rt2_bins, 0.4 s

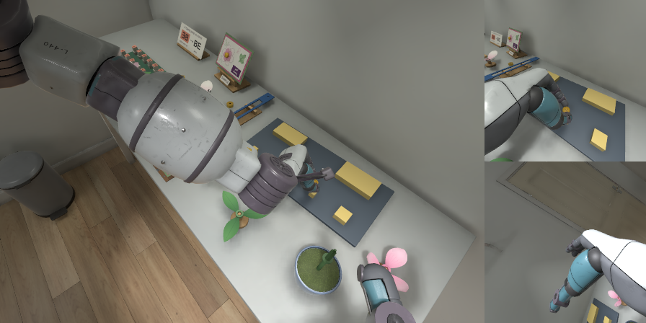R 706 38 1285, 70 71 7, 71 -71 2, 119, tips 21 -14 152, 30 130 154, 6 130 155. L 884 333 928, 51 -25 -82, -43 -90 1, 5, tips 21 -40 153, 24 -75 154, 9 -55 86. Camera 557 100 1473, 28 54 -79, 89 -45 1

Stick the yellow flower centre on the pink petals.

0 128 128 128 128 128 128 0 128 128 128 128 128 128 128 128 128 92 172 158 128 129 126 253 128 128 128 128 128 128 128 128 128
